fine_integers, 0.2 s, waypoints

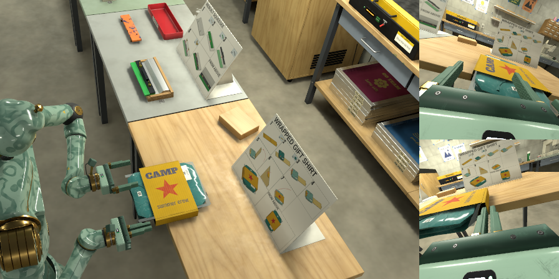R 483 -101 22, 100 -2 -1, -2 -100 -1, 7. L 485 120 59, 100 -2 1, -2 -100 9, 110. Base. Camera 228 -954 1409, 32 61 -72, 92 -37 10
48322,-10108,2161,22236,-309,22080,682,48452,12043,5943,21505,798,21758,10965,0,0,0

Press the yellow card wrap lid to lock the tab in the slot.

44398,-11645,3049,22193,-326,22095,841,46309,13247,7073,21472,820,21815,10965,-25,3,-1
